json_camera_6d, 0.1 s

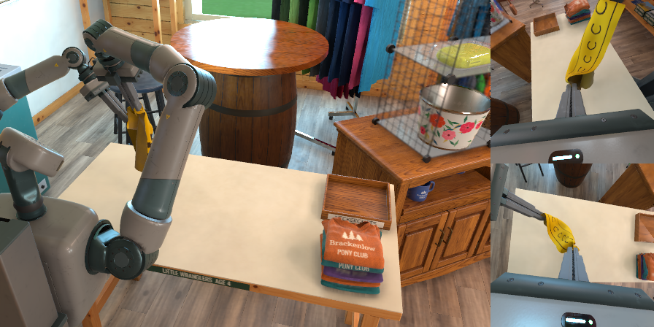R -340 -179 1398, 18 62 76, 95 8 -30, 2. L -418 -161 1579, 62 75 24, -35 53 -77, 2. Base. Camera 1045, 2 -83 -55
{"right": {"position": [-0.340, -0.179, 1.398], "rotation": [0.248, -0.778, 0.578, 0.951, 0.082, -0.298], "gripper": 0.002}, "left": {"position": [-0.418, -0.161, 1.579], "rotation": [0.707, -0.392, -0.589, -0.348, 0.533, -0.771], "gripper": 0.002}, "base": [0.000, 0.000, 0.000]}

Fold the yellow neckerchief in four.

{"right": {"position": [-0.359, -0.166, 1.399], "rotation": [0.246, -0.763, 0.598, 0.954, 0.083, -0.287], "gripper": 0.003}, "left": {"position": [-0.424, -0.175, 1.584], "rotation": [0.736, -0.249, -0.630, -0.448, 0.519, -0.728], "gripper": 0.000}, "base": [0.000, 0.000, 0.000]}
